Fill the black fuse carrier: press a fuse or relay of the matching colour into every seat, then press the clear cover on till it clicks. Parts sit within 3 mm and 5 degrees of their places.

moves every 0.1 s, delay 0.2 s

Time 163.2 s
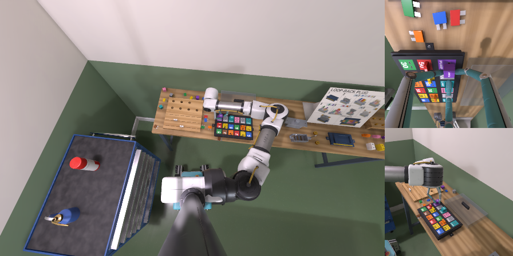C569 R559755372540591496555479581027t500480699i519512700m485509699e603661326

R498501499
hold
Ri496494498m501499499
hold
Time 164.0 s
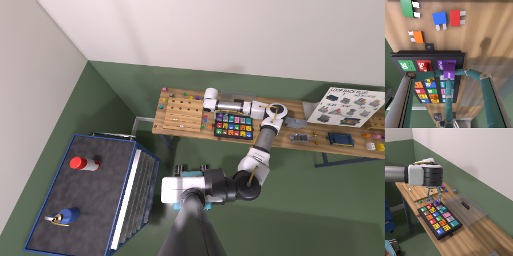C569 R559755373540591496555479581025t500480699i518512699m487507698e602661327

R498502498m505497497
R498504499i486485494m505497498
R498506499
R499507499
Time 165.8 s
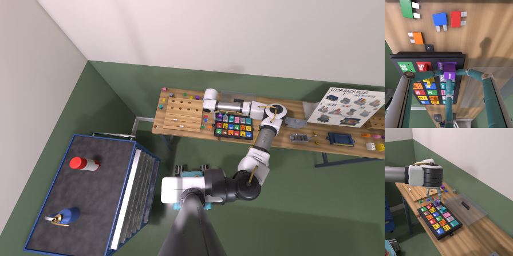C569 R558757372540591496555479581026t500478698i520514699m490506696e602662327

R500486499501500506500t500499501i500499500m493504502
R500484499501500510500i500498500m493504502e520490487
R501484500502501513500
R501487500502501515500m497501500
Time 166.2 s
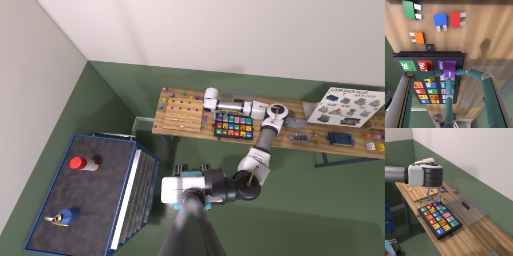C569 R559755372538592496556480581028t500479698i520514699m488508697e604661325

R501491500501501516500t500499500m498501500
R501495500501500515500m498501501
R500498499501500511500m498501501
hold
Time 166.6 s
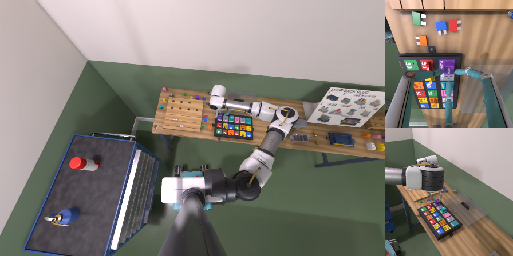C569 R558750373523597498559488580033t500477699i520513699m482511698e612658320

hold
Ri501500500
hold
hold
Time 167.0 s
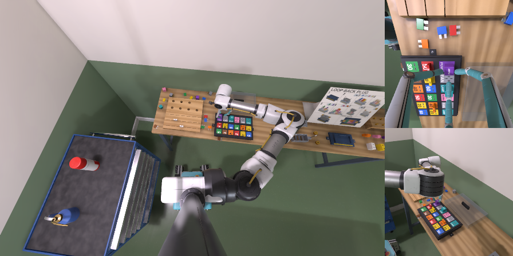C569 R557750373514599499560493580034t500476699i520512699m480512699e616659316

hold
hold
R498499499
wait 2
Rt500505500i496497500m504498500
R499500499t500510500i491495500m509495500
R499501499t500504499i495497499m505497499
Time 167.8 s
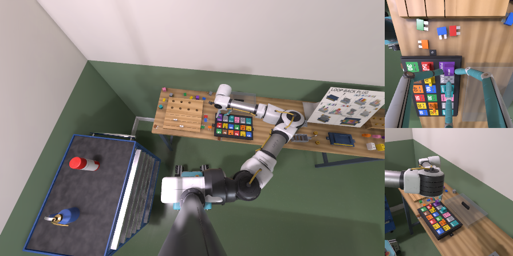C569 R557750373514599499560493580035t500477699i521512699m480512699e616659316

Rt500516494i479488492m521488492
Rt500503501i498499501m502499501
R498500498t500505499i493496498m507496498
R498503498t500517493i478487489m523487489
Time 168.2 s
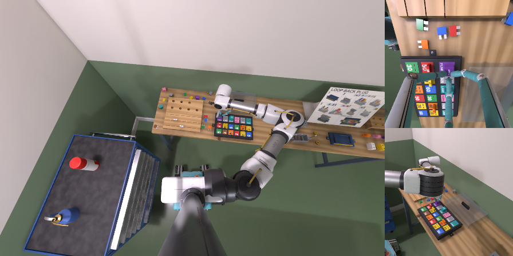C569 R557751373514599499560493580001t500492696i506503696m495503696e615659316

R498506498t500497502i504502502m495503502
R498508499
R498510499t500494503m493505503
R498513498t500495502
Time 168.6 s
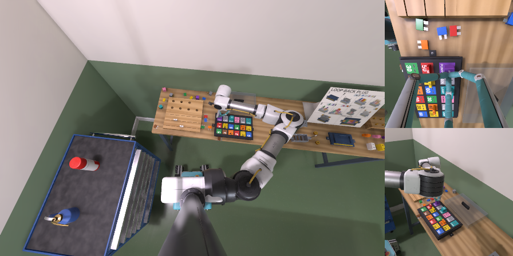C569 R557752373514599499560493580002t500492697i507503697m494503697e615660316

R499516499499500499500t500494502i504503502
R500516498t500492503i505503502
Rt500491503i506503503
Rt500490504
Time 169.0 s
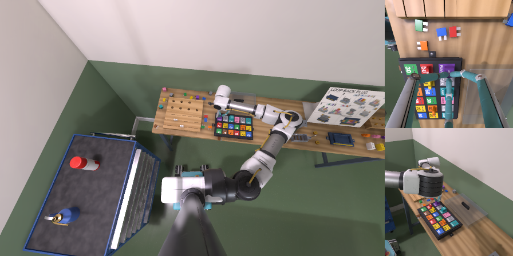C569 R557753374514599499560492580007t500492697i508505697m489506699e615660318

Rt500489504i509503504
R500511498t500488505i510504504
Rt500487505i511504505
R500505498t500497503i503500503m503498500
R499494498500500500500t500508497i487492495m518490493
R492487509500492500500t500524489i469481483m535480481e496492504
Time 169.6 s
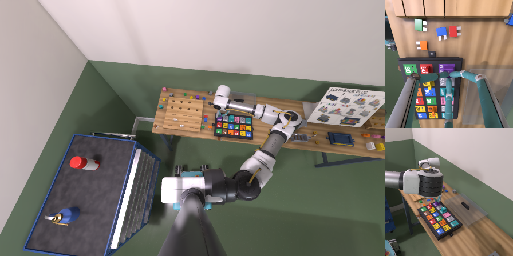C568 R557753374514599499560492580007t500491698i507505698m489506699e615661318

R481484529501479501500t500532484i460476474m540477474e483490515
R468486550501464501500t500525488i467481480m533481480
R460495563501455501500t500494504i504503503m496503503
R468499551501464500500t500499501i496498499m504498499
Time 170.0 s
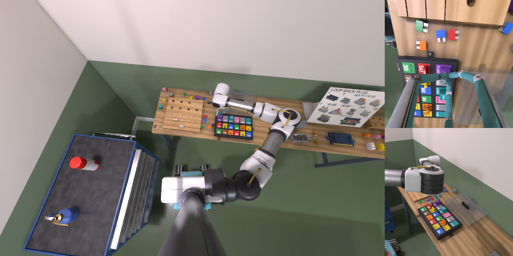C569 R552751381513599501544493589000t500496696i504502697m496502697e610659321

Rt500494503i504502502m496502502
Rt500498501
hold
hold
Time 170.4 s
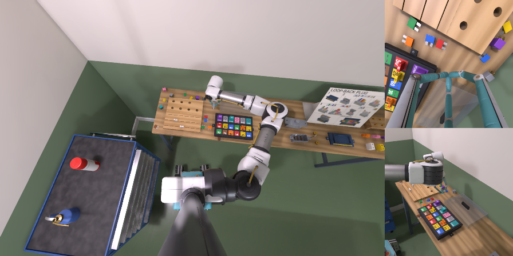C569 R545751393512599506514493599004t500490699i507504699m493504699e601660327

R499499499500500500500
hold
hold
R498491500500499500500
R496484504500496500500
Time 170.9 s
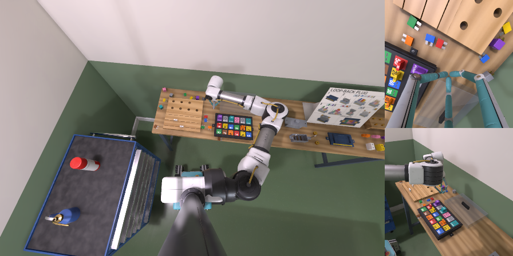C569 R544751394512599506514492599005t500491699i508504699m492504699e601660327

R488486518501487500500
R479495533501476499500
R470506548501466498500
R465511556501460498500e448508525
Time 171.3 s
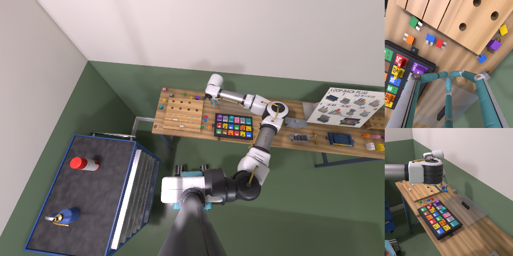C569 R543748395511599507510492599005t500491699i508504699m492504699e600659328

R465512556502460498500e446508523
R469512551502464497500
R478515536502474498500
R486517521502484498500
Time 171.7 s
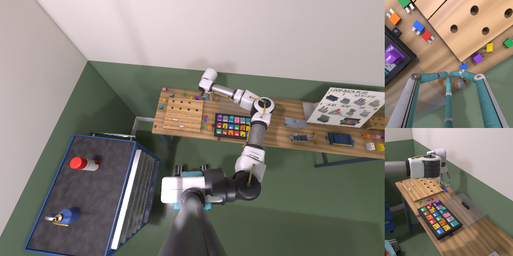C569 R532751415509599512465492593005t500491699i508504699m492504699e581661337

R494513509502492499500
hold
hold
hold
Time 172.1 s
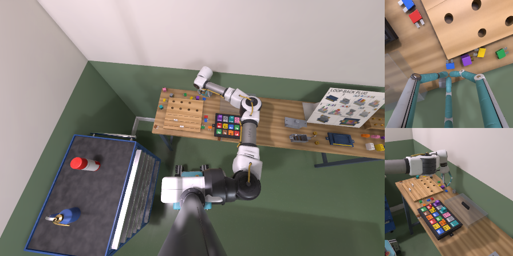C569 R528756422509599514448492585005t500491699i508504699m492504699e575664338

hold
R498508498505500498500
R498517497510500495500
R497528495514500492500
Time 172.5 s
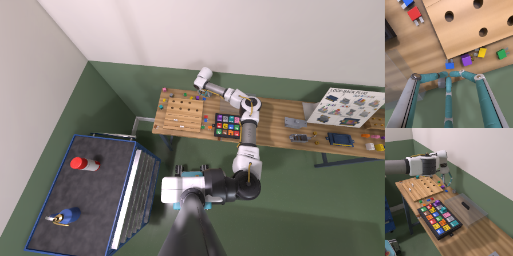C569 R528757423509598516447491585005t500491699i508504699m492504699e575665338

R496530495515500492500
R496527496512500494500e500515498
R497521497
R501511497
